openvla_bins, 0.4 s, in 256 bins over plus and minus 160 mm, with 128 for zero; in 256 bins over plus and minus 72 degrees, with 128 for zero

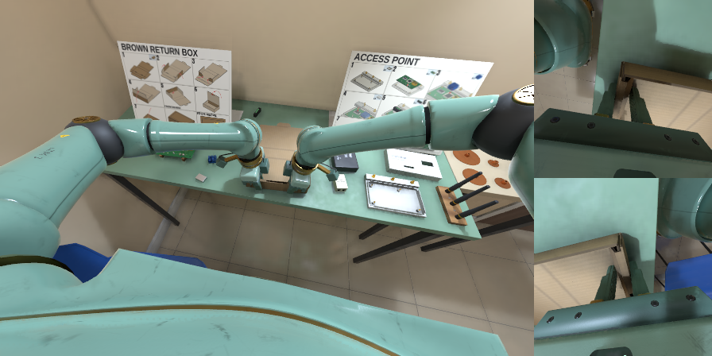R 79 28 592, -15 51 85, -14 84 -53, 23. L -26 17 600, 15 56 82, 16 -83 53, 24. Base. Camera 1351, 0 -54 -84

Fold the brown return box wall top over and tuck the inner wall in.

127 128 128 129 128 128 31 128 128 128 128 128 128 36 128 128 128
